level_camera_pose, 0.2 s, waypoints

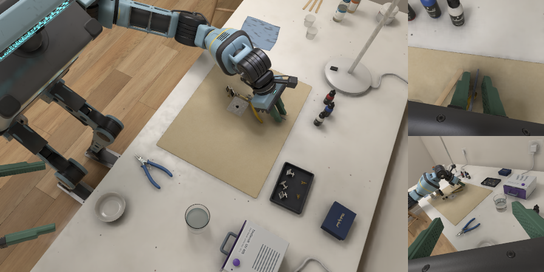R -275 555 183, 88 32 35, 34 8 -94, 110. L 263 810 538, 52 83 -22, -54 12 -83, 20. Camera 1575, 3 87 49, 100 -3 0
R431639296588532535534508406110 L566702384552583478446512417020

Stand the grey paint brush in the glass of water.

L566702385552582478446512417003
